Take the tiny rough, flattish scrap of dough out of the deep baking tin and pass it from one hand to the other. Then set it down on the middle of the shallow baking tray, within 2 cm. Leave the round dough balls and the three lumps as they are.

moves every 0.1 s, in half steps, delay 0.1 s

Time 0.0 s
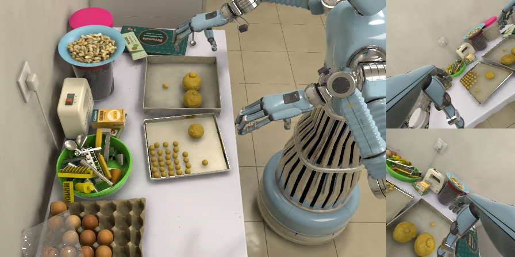C550 R509735536500600500400500499108t516523626i525655627m507655627r489656622l472656603e568717604 L556719432500600500600500501108t516477626i525345627m506345627r489344622l472344603e634721391

hold
Li499500500m500502500
Li497500500m499522502r500512503l500503502
Li494500500m498556492r499548501l502530515
Li493500500m500573472r500579478l507571508
Lm502560455r501575450l509587472
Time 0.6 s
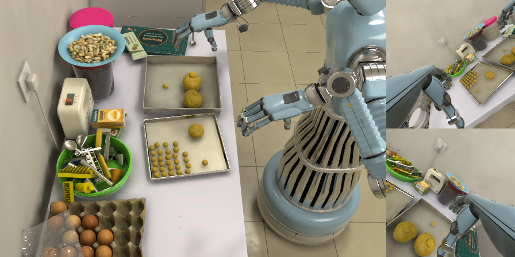C550 R509735536500600500400500499108t516523626i525655627m507655627r489656622l472656603e568717604 L556719432500600500600500501095t516477626i520345627m504386625r488377626l473363614e634721391

Li497500500r501543452l504559448
Lr501513476l502523458
Lm500502494r501501496l501503482
Lr501501497l502500497
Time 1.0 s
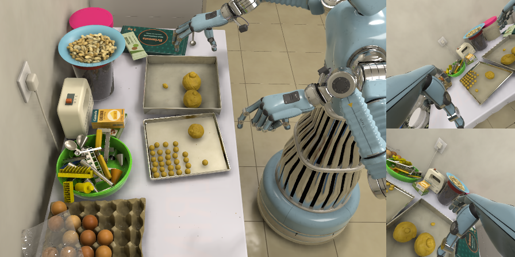C550 R509735536500600500400500499108t516523626i525655627m507655627r489656622l472656603e568717604 L556719432500600500600500501072t516477627i516345627m507431583r490436576l479439569e634721391

Lr501501497l502500497
Lr500501497l501500497
Ri499500500m500498500 Lr500500497
Ri497500500m499478502r500488503l500497502 Ll501500497
Ri494500500m498444491r499453501l502470515
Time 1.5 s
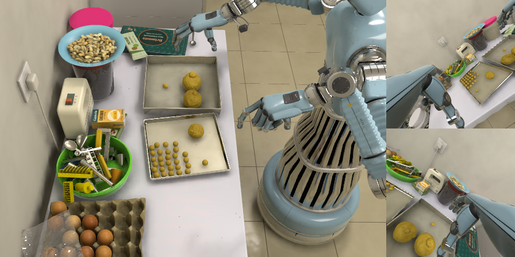C550 R509735536500600500400500499108t516523626i525655627m507655627r489656622l472656603e568717604 L556719432500600500600500501073t516477626i516345627m507431582r490437573l479440565e634721391

Ri493500500m500428472r500421478l507429508 Ll501500498
Rm502440455r501425450l509413473
Ri497500500r501457452l504441449
Rm501490482r501487476l502477458
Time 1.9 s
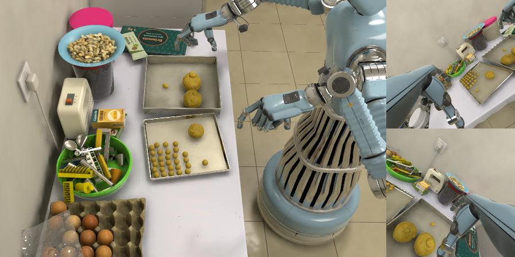C550 R509735536500600500400500499079t516522626i517655627m506580601r489577602l478584611e568717604 L556719432500600500600500501073t516477626i516345627m507431582r491437571l479439563e634721391

Rt500499500m500498494r501498492l501497481
Rt500499499l502499496
Rt500500499l502500497
Rt500501500r500500498l501500497
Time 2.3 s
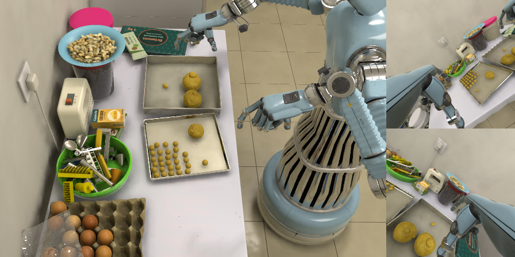C550 R509735536500600500400500499074t516522626i516655627m507569582r490563574l479561568e568717604 L556719432500600500600500501073t516477626i516345627m507431582r491437571l479439563e634721391

Rt500501500i500498500l501500495
R494506501500496500500t500506501i500488500
R482518502500488500500t500509502i500488500l501500498
R467534504500478500500t500511500i500488500
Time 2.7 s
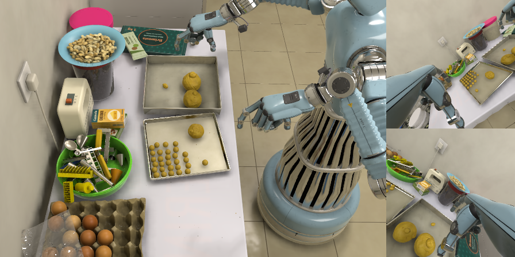C550 R507736536500600500400500495062t516529627i516645627m507569581r490563572l479561563e569718605 L556719432500600500600500501073t516477626i516345627m507431582r491437571l479439563e634721391

R455548504500470500500t500511500i500488500
R449556505500464502500t500511499i500488500
R447558505498464502500t500507500i500488500
R447558505498464500500i500488500
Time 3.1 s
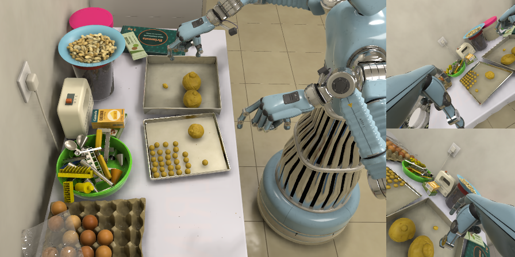C550 R498746537501600501404501474044t516540627i516632627m507569581r490563572l479561563e572721609 L556719432500600500600500501073t516477626i516345627m507431582r491437571l479439563e634721391

R449558503498464502500i500488500
R451560504498464502500t500504498i500488500
R453562504500464502500t500508500i500495500
R457558504499468504500t500512500i500496500
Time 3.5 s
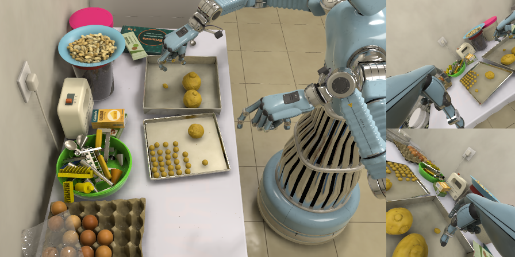C550 R487759538501600501414502449033t516544628i516618627m507570581r490563572l479561563e573725608 L556719432500600500600500501073t516477626i516345627m507431582r491437571l479439563e634721391

R463554503497474504500t500512500
R473544502498484502500t500512499m500499500
R482536502t499500500i500498500
R490522501t499500500i500497500m500499497r500500497l501500497
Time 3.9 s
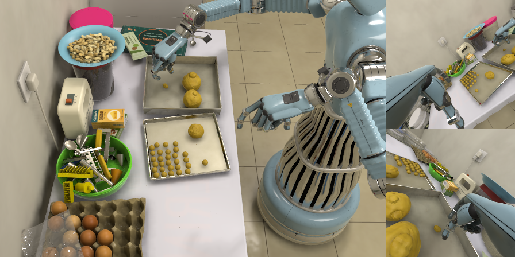C550 R480770538501600500424500435019t517557628i516615627m507570582r490563572l479561563e571728603 L555719432500600500600500501073t516477626i516345627m507431582r491437571l479439563e634721391

Rt499505499i500500501m500499500r500499500l501500500
R500500500t499505499i500501500
Rt499505500r500500501
Rt499501500i500499500
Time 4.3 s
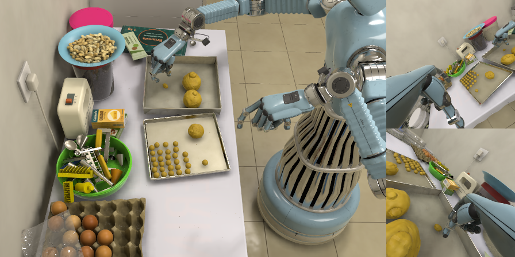C550 R479772538500600500424500435015t517561627i516615627m507570581r490563572l479560563e570730602 L556719432500600500600500501073t516477626i516345627m507431582r491437571l479439563e634721391

R502504498t499501500l501500500
R507512493t499502500i500497500m501499497r500500497l501500497
R510522489t499504499i500498500m500499500r500500501l501500500
R510528489r500500501
R507530493t499504499
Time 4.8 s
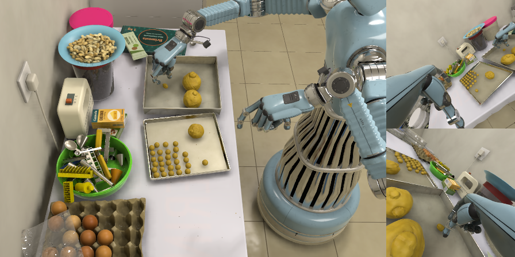C550 R480775536500600500424500435012t517562627i516612628m507570581r491563571l479560562e571732601 L556719432500600500600500501073t516477626i516345627m507431582r491437571l479439563e634721391

R504526497t499501500i500498500m501499499r500500499l501500499
R502520498t499502500i500500499m501499500r499500500l501500500
R500514500i500501500
Ri500501500r500500501
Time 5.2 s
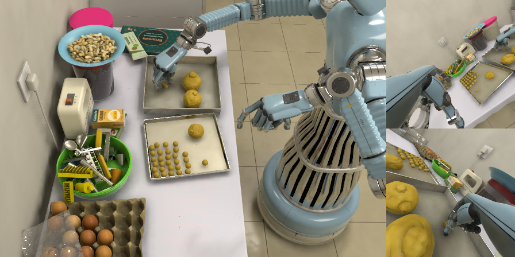C550 R481780535500600500424500435009t517564627i516611627m507569581r491563571l479560562e572734601 L556719432500600500600500501073t516477626i516345627m507431582r491437571l479439563e634721391

Ri500502501
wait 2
R502502502t499500499i499503501m499500500
R502498502t499503501i500496501m500499500
Rt499510500
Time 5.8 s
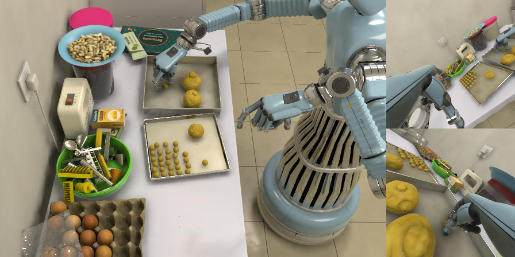C550 R481780536500600500424500435009t517565627i516612627m506569581r491563572l480560563e572734601 L556719432500600500600500501073t516477626i516345627m507431582r491437571l479439563e634721391

Ri500495500m501499500
R500500500t499505499i500495500
Ri500495500
hold
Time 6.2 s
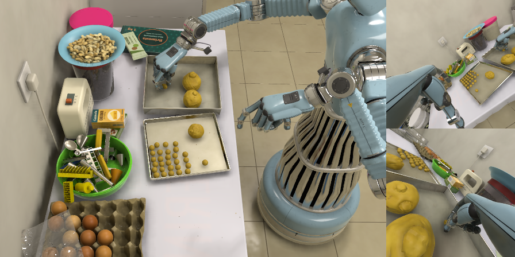C550 R481780536500600500424500435000t518573627i516606628m507569582r491563572l480560563e572734601 L556719432500600500600500501073t516477626i516345627m507431582r491437571l479439563e634721391

hold
Rt498502500i500499500m500501499
Rt498502499m500502498r500500498l500500499
Ri500499500m500501498l500500498
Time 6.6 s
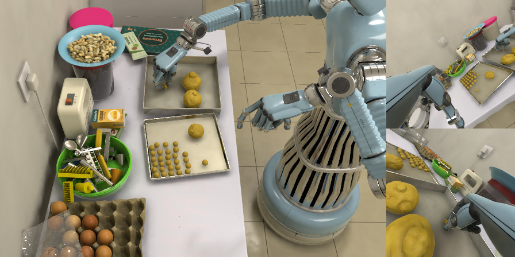C550 R481780536500600500424500435000t519578626i517605628m507568582r491563571l479560562e572734601 L556719432500600500600500501073t516477626i516345627m507431582r491437571l479439563e634721391

Rm500501497r500500497
Rl501500498
hold
R500498500m501500497 L500500502t500495500i500506500
R500486500 L493502509506502499500t500491502i500512500
R500470500 L481504518515506496500t500490501i500512500
R502452500498498502500r499501499 L470508528523510493500t500490500i500512500
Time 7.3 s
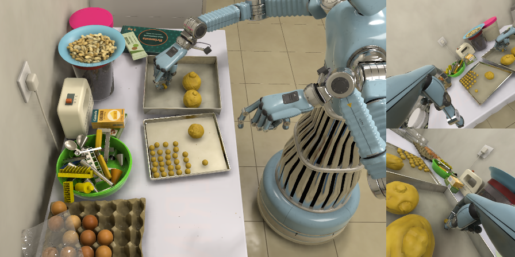C550 R481779536500600500424500435000t519578626i517604628m507568581r491562569l479560560e572734601 L555719433501600502600499500065t516473627i516351627m507431582r491437571l479439563e633721391

R506440497495498505500e501476520 L461514537527512492500t500488500i500512500
R511436495486496512500 L456514543531512492500i500512500
R517438492479494517500 L456514543533512492500t500493499i500512500
R526444487477494519500 L456514543533512492500t500495498i500512500
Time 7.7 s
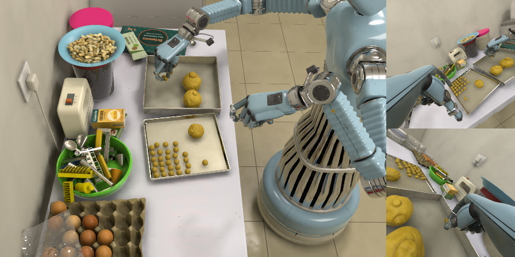C550 R482767535495600495425493434000t519578626i517604628m507568581r490563568l479560560e573730605 L547722442508597521599493491046t516461629i516367627m507431582r491437571l479439563e628720391

R533450482475494521500 L456516543533512492500t500494500i500512500
R539458477475492521500 L454516542533512492500t500489500i500505500
R542466473475492519500 L454516542531512492500t500488500i500505500
R544472470475494519500 L456516544531512492500t500488499
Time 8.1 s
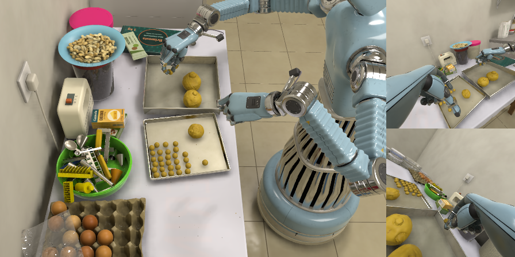C550 R488756530480595478431470434000t519578626i517604628m507568581r490563568l479560560e580734612 L538725452519589542597489480031t516453628i516381627m507430582r491437571l479439563e620723393

R549478466475494521500 L456518544533512492500t499500500i500501500
R551482464477492521500 L456518544533512492500t499499500i500504500m500501497r500500498l501500498
R549484464477492521500 L454518544533512492500t499495499i500501500m500501500r500500501l501500500
R549482466475494521500 L454518544531512492500t500496500i500502500m500501499r500500499l501500499
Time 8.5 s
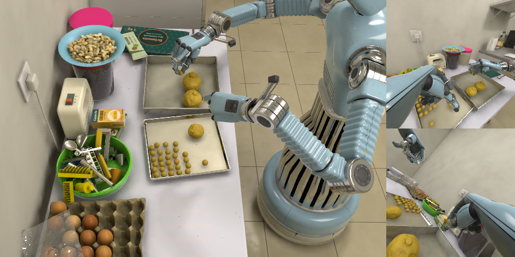C550 R497750522468586461440449438000t519578626i517604628m507568581r490563568l479560560e588742614 L529728462530575560594489467023t516446628i516383627m507430581r491437571l479439563e610730398

R549482464475494521500 L456520544531510492500t500497500i500501500m501501497r500500498l501500497
R549484464475492521500 L458518545533510492500t499497500i500499500m500501500r500500501l501500500
R549484462475492519500 L457520547533512492500i500498500
R549484464477494519500 L465522552531512492500
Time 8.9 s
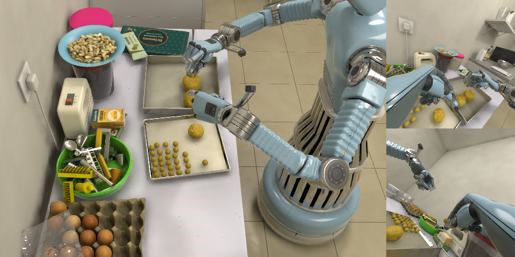C550 R507745514457571444453430446000t519578626i517604628m507568581r490563568l479560560e595749614 L519731472540556572590492456017t517442628i516385627m507430581r491437569l480439561e599739407

R549484464477492521500 L476522555530510490500
R549482464475492521500 L491520553529510492500
R547484466477492519500 L503520551527510494500
R538488471482494516500 L516518547519506494500
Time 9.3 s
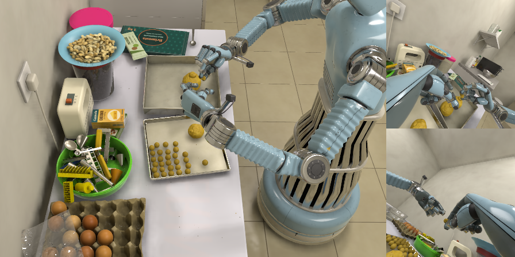C550 R517741506450553431467415458000t519578626i517604628m507568581r490563568l479560560e595749614 L514735484551535579585497447017t517440628i516383627m506430581r491437572l480440563e591747419

R527490479486496512500 L523514541513504496500
R516494488 L523512535
R505498495498498502500 L520510529
L515506522500500500500
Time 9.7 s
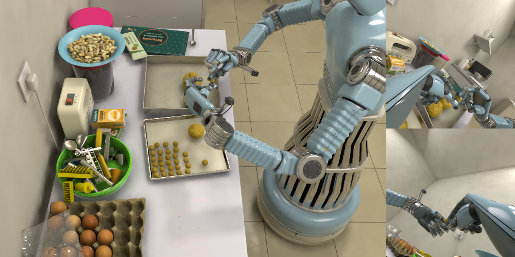C550 R523738501448541425476409467000t519578626i517604628m507568581r490563568l479560560e595752611 L518738493555525580582500443017t517440628i516383627m506430581r491437572l480440563e593754424

L510504513
L505502507
hold
hold
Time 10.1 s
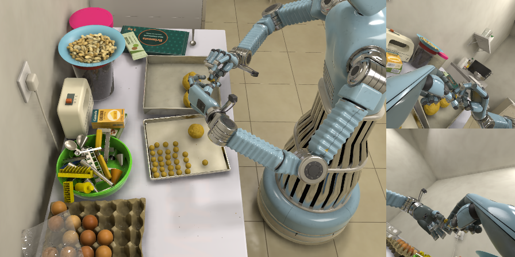C550 R523738501448540425477409467000t519578626i517604628m507568581r490563568l479560560e594752611 L521739497555525580582500443017t517440628i516383627m506430581r491437572l480440563e595756424

hold
Lt500491500i500512500
Lt500490500
Lt499491498i500505500
Lt499493499i500501500
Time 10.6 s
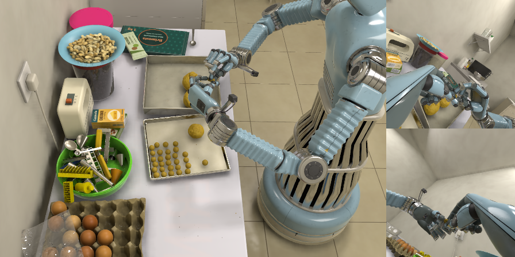C550 R523738501448541425477409467000t519578626i517604628m507568581r490563568l479560560e594752611 L521739497555525580582500443005t517433628i516392627m506431581r491437572l480440563e595756424

Lt499497501m501501499r499500498l500500499
Lm501501498l500500498
Lr500500497
Lt498497498i500506500l501500498
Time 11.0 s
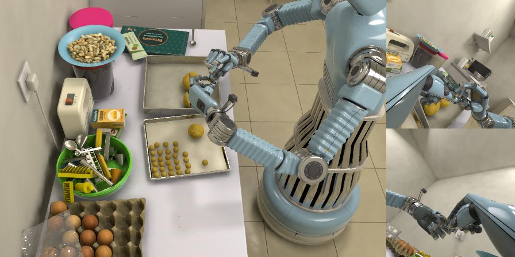C550 R523738501448541425477409467000t519578626i517604628m507568581r490563568l479560560e594752611 L521739497555525580582500443000t518427628i516392627m507433582r490437570l479439561e595756424

hold
hold
Ll501500500
hold
Rm500500498l501500500 Lr499499500
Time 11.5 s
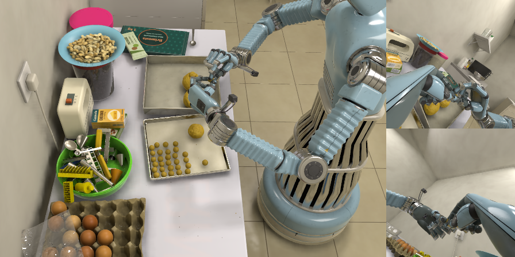C550 R523738501448541425477409467000t519578626i517605628m507568581r490563568l479560560e594752611 L521739497555525580582500443000t519424626i516395628m507433581r491437569l479439560e595756424

Rt498497501i500501499m500501499r500500501l501500501 Lr499499501
Ri500503500m500501500r500500503l501500502 Ll501500501
Rt497493503i499503500m501501501 Lr500500501
Rt498494502i500503500l501500502
Ri500501500 Lm500498499
R503496506t499494499i500507500 L497498496
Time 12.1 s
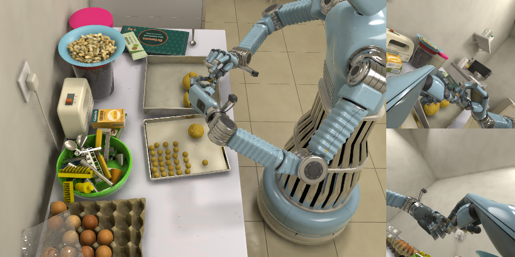C550 R523738501448541425477409467000t518572628i516608628m507569582r491563571l479560563e594752611 L521739497555525580582500443000t519423626i516396628m507433581r491437570l480439561e595756424

R510490515t499493499 L492496485498500502500
R518486529t499492500 L485494476491502509500
R525482540t499495500 L482496471484506516500
R527478552t499497499 L480504469479508521500
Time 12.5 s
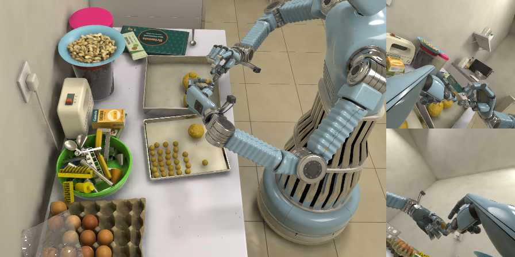C550 R526736505448541425476409467013t516563629i516615628m507569582r491563571l479560563e596750614 L518738493554531578582501442000t518423626i516395628m506433581r491437570l480439561e593754424

R528478562t500503498m500499499 L480512469475508523500
R525478568t500503499e530438559 L480516467472508525500
R521482571t499503499 L482520469472508527500
R517486569 L482524469472508527500
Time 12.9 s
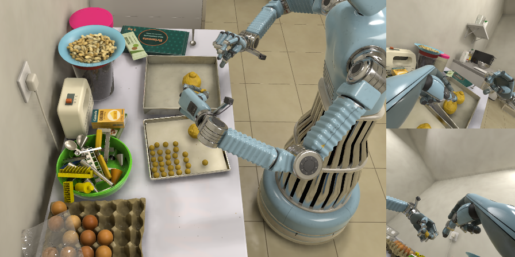C550 R532732519448541425476409467015t517561628i516615628m507571582r491563571l479560563e604741625 L514742485552554567577504437000t518423626i516396628m506433581r491437570l480439561e588747422

R514490560 L484526472474508527500
R512492546 L486528472472508527500
R508494531 L486528472472508527500
R504494519 L486526472472508527500
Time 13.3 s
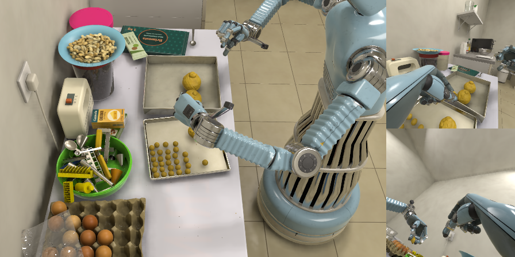C550 R535730531448541425476409467015t517561627i516615628m507571582r491563571l479560563e610729633 L509749478542575551572506431000t518423626i516396628m506433581r491437570l480439561e585743420

R501498508 L486528472472508527500
L485530474472508527500
L487532476474508527500
L489532478474508527500
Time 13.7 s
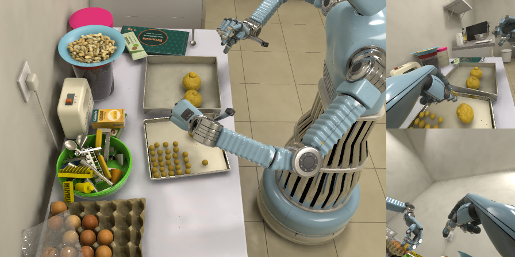C550 R535729533448541425477409467015t517561627i516615628m507571582r491563571l479560563e611727635 L505757471528591531566505425000t518423626i516396628m506433581r491437570l480439561e585741419

L491536479472508527500
L491538481472508527500
L492542483472508525500
L494540487477506521500
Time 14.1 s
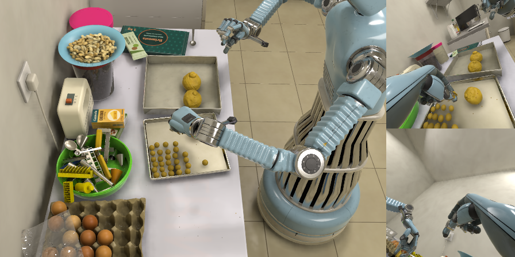C550 R535729533448541425477409467015t517561627i516615628m507571582r491563571l479560563e611727635 L502765466510599511561502420000t518423626i516396628m506433581r491437570l480439561e587741417

L495534489484504516500
L497522492490502511500
hold
L500502500
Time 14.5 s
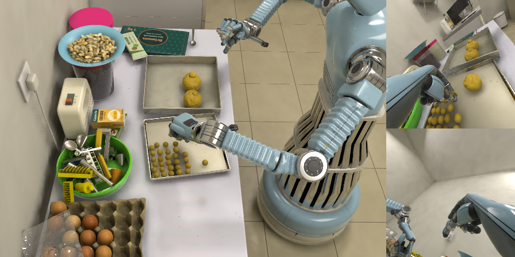C550 R535729533448541425477409467015t517561627i516615628m507571582r491563571l479560563e611727635 L501772463500600500558500419000t518423626i516396628m506433581r491437570l480439561e590743417

hold
L502500500
L502506500
L500516500
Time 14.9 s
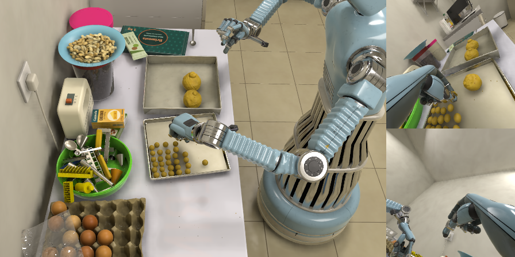C550 R535729533448541425477409467015t517561627i516615628m507571582r491563571l479560563e611727635 L501772463500600500558500419000t518423626i516396628m506433581r491437570l480439561e590744417

L500526500
L500532500
L502528500
L502518500
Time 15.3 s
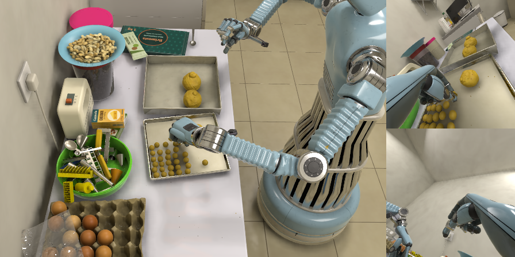C550 R535729533448541425477409467015t517561627i516615628m507571582r491563571l479560563e611727635 L501778463500600500558500419000t518423626i516396628m506433581r491437570l480439561e591746418

L500510500
hold
hold
hold
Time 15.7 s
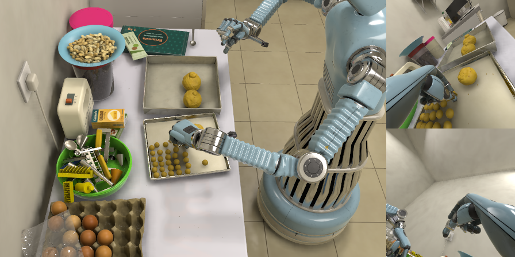C550 R535729533448541425477409467015t517561627i516615628m507571582r491563571l479560563e611727635 L501780463500600500558500419000t518423626i516396628m506433581r491437570l480439561e591747418

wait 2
Lt498502501i500501500r500500501l501500501
Lt498505502i500497500m501498500
Lt498506501i500495500m501498501r500500501
Lt498509500l500500501
Lt498504499m500499500
Lt499503499
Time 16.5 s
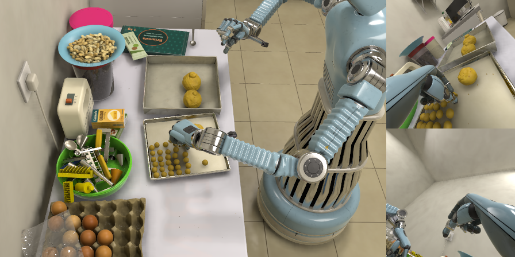C550 R535729533448541425477409467015t517561627i516615628m507571582r491563571l479560563e611727635 L501780463500600500558500419001t518429627i516391628m507431582r491437571l480440562e591747418

hold
Lt500498500
Lt500497499
Lt500495498
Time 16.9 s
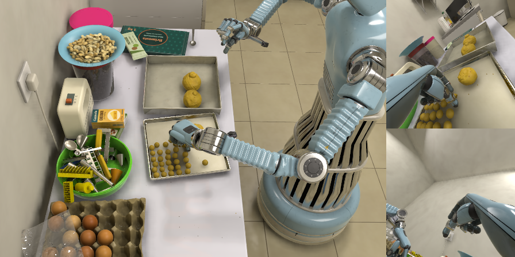C550 R535729533448541425477409467015t517561627i516615628m507571582r491563571l479560563e611727635 L501780463500600500558500419008t517435628i516390628m507430582r491437571l479440563e591747418

Lt499499499
L502498500t499503499i500498500
L502490500
L500480500i500498500
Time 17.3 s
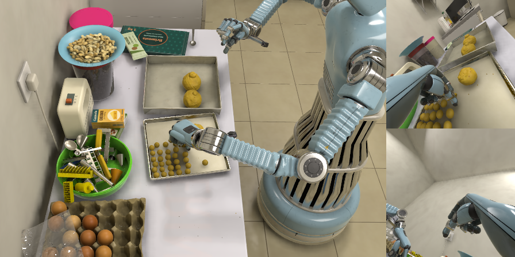C550 R535729533448541425477409467015t517561627i516615628m507571582r491563571l479560563e611727635 L501780463500600500558500419007t517433627i516390628m507430582r491437571l479440563e591747418

L500466500
L502454498t500502500i500496500
L505438493
L510426485t499502500
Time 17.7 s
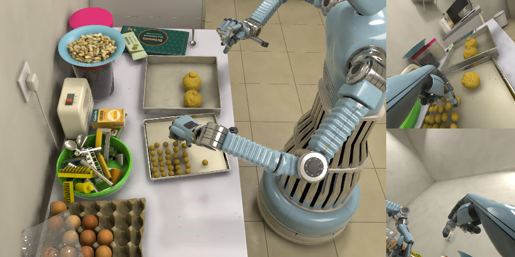C550 R535729533448541425477409467015t517561627i516615628m507571582r491563571l479560563e611727635 L501773463500600500559500419010t517435627i516387628m507430582r491437571l479440563e591744417

L520424474
L524430469
L522446471
L515462478
